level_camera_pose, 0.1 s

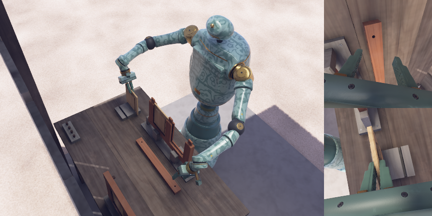R -152 1376 1357, 28 87 -41, -83 0 -56, 9. L 160 1450 756, -41 91 4, -89 -39 -24, 63. Base. Camera 2388, 3 75 66, 100 -4 0
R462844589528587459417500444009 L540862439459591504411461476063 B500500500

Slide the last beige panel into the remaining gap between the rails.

R462842589528587459417500444000
